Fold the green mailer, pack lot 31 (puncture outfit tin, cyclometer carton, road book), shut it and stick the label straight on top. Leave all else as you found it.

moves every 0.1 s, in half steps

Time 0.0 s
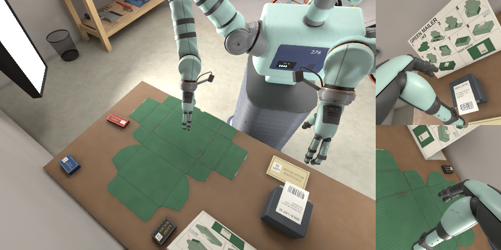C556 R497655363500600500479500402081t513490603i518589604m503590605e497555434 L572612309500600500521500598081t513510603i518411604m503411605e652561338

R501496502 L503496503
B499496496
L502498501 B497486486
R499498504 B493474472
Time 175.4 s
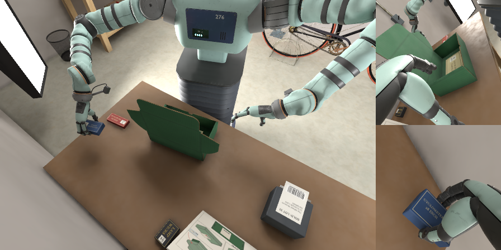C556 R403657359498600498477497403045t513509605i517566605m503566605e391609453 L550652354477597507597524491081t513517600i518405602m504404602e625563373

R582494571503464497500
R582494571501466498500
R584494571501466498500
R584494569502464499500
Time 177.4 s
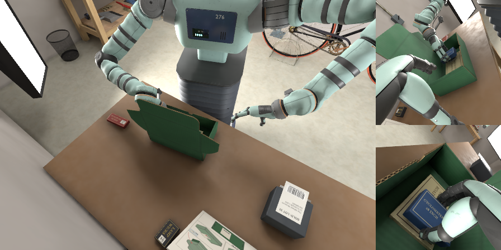C556 R481680368501600500591499458045t512509605i517566605m503567605e408634429 L550652354477597507597524491081t513517600i518405602m504404602e625563373

R499522502
R499516502
hold
Rt501511499
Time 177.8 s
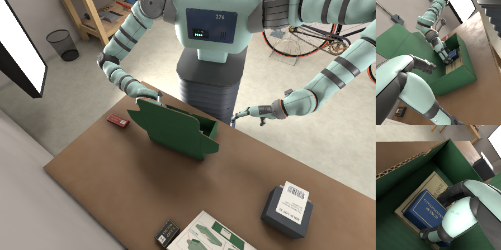C556 R481683368501600499591498458045t512509605i517566605m503566605e409636430 L550652354477597507597524491081t513517600i518405602m504404602e625563373

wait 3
Rt501509499i500494499m500497499
Rt500503500i500498500m500499500
Rt500499500i500501500m500501500
Rt500499500i500502500m500502500
Rt500498500i500502500m500502500
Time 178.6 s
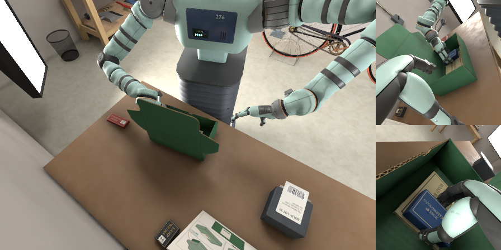C556 R481683368501600499591498458048t512507604i518567605m503568605e409636430 L550652354477597507597524491081t513517600i518405602m504404602e625563373

Rt500498500i500502500m500503500
Rt500495500i500507500m500507500
Ri500508500m500507500
Rt500498500i500506500
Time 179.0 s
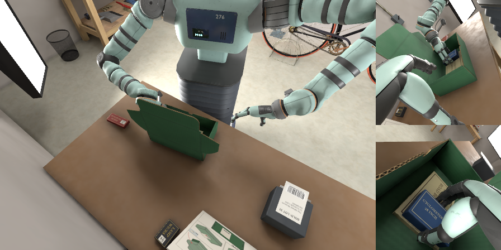C556 R481683368501600499591498458058t512503605i518573605m503574605e409636430 L550652354477597507597524491081t513517600i518405602m504404602e625563373

hold
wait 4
R498498501
hold
hold
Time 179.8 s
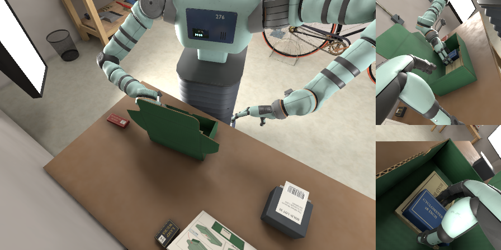C556 R480683368501600499591498458061t512502604i518576605m503576605e409636430 L550652354477597507597524491081t513517600i518405602m504404602e625563373

hold
R501452502
R499408502
R490394506500494500500
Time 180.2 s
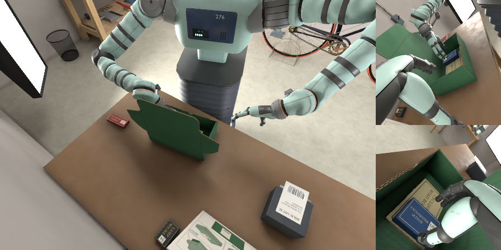C556 R480670368501600499591498458061t512502604i518576605m503576605e407631428 L550652354477597507597524491081t513517600i518405602m504404602e625563373

R478402512500486500500e474444491
R453432526500470500500
R429464538500454500500
R419484544502446499500
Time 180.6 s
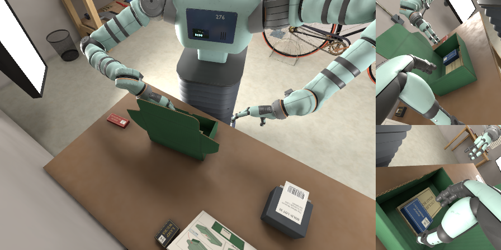C556 R468658374501600499599499484061t512502604i518576605m503576605e399619431 L550652354477597507597524491081t513517600i518405602m504404602e625563373

R416494547502444499500
R415498545500444500500
R415498545502444501500
R417498545502444501500
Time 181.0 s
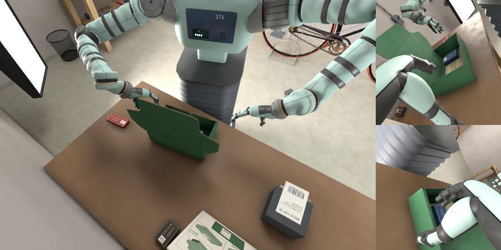C556 R450657384502600500597498526061t512502604i518576605m503576605e394613439 L550652354477597507597524491081t513517600i518405602m504404602e625563373

R417500545502446501500
R415500545502446501500
R415500543499444502500
R414500534499444502500
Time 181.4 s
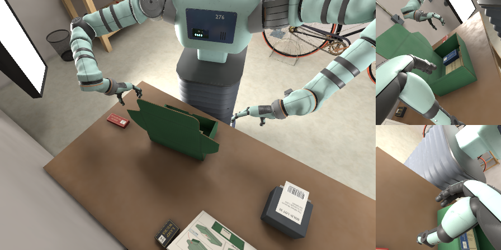C556 R431658393502600500578498563061t512502604i518576605m503576605e392607444 L550652354477597507597524491081t513517600i518405602m504404602e625563373

R412504519502446501500
R411512490502448501500
R417524464501454502500e515502448
R439550464499468502500e516510449
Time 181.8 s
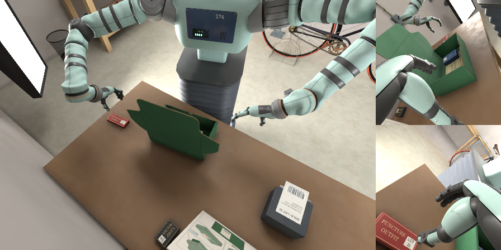C556 R413662389502600502551498586061t512502604i518576605m503576605e393605438 L550652354477597507597524491081t513517600i518405602m504404602e625563373

R465570478499480502500
R484548491
hold
hold
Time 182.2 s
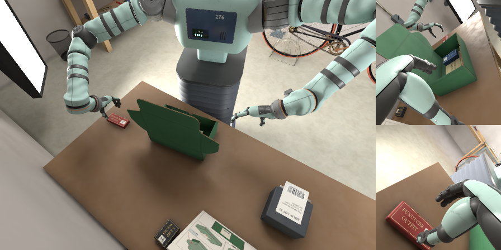C556 R409671387501600502546498589061t512502604i518576605m503576605e395609434 L550652354477597507597524491081t513517600i518405602m504404602e625563373

R501500502
R502506501t500497500i500503500m500503500
R507540496
R510572493500498500500
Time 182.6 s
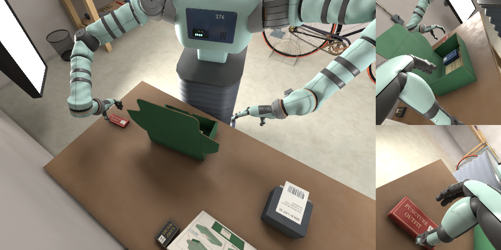C556 R410677386501600502546498589066t512500604i518578605m503578605e396612433 L550652354477597507597524491081t513517600i518405602m504404602e625563373

R509570496
R504552499
R501526502
hold
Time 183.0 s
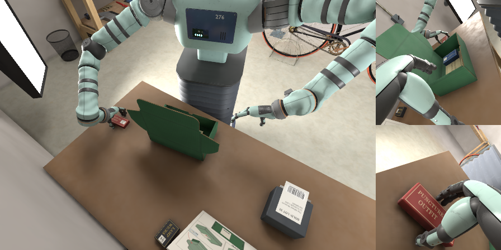C556 R411687386501600502545498589066t512499604i518579605m503579605e400621431 L550652354477597507597524491081t513517600i518405602m504404602e625563373

hold
hold
Rt500503500i500498500m500497500
Rt500505500i500495500m500495500
hold
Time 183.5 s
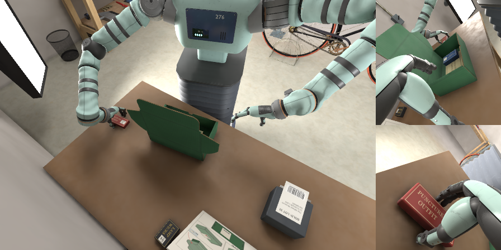C556 R411687386501600502545498589060t512502604i518576605m503575605e400621431 L550652354477597507597524491081t513517600i518405602m504404602e625563373

Rt500505500i500495500m500495500
Rt500505500i500495500m500495500
Rt500505500i500495500m500495500
Rt500505500i500495500m500495500
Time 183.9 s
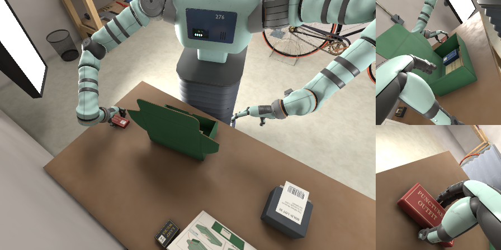C556 R411687386501600502545498589049t512508604i518570605m503570605e400621431 L550652354477597507597524491081t513517600i518405602m504404602e625563373

Rt500504500i500495500m500495500
Rt500504500i500495500m500495500
Rt500504500i500495500m500495500
Rt500499500i500498500m500498500
Rt501506500i500497500
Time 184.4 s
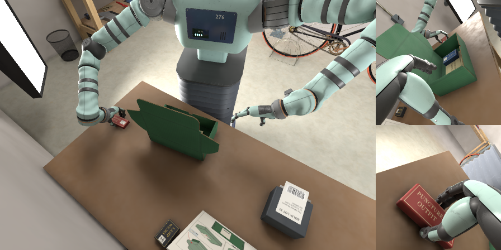C556 R411687386501600502545498589043t512509605i518565606m503565606e400621431 L550652354477597507597524491081t513517600i518405602m504404602e625563373

Rt501513499i500494499m500497499
Rt501519497i500490498m500496498
Rt501517497m500495498
Rt501518497i500488498m501493499
Rt501517497
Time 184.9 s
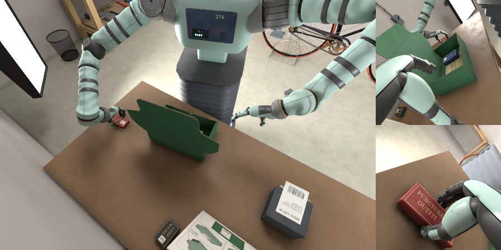C556 R411687386501600502545498589040t513512604i518565605m503565605e400621431 L550652354477597507597524491081t513517600i518405602m504404602e625563373

hold
hold
R502452501
R502406501
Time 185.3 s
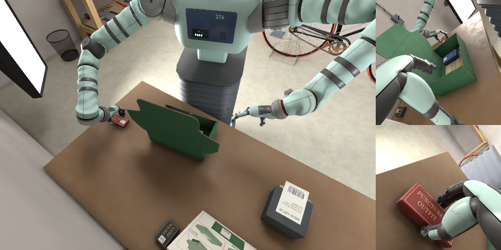C556 R411683386501600502545498589040t513512605i518564605m504565606e399618432 L550652354477597507597524491081t513517600i518405602m504404602e625563373

R501390502
R504394507500502500500
R520414531500510500500
R541438555500518500500
